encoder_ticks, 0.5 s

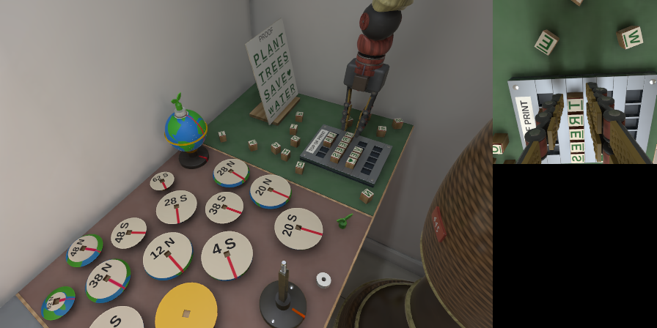R joints 53 15 66 78 13 24 -134, 327 -352 59, 4 10 -99, -93 37 0, 28. Torso joints 374. Base. Camera 438 338 602, 21 -66 -72, -97 -21 -8
2654,2224,2801,2935,2201,2321,522,28,374,0,0,2048

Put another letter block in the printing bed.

2586,2257,2734,2932,2170,2314,951,28,374,0,0,2048
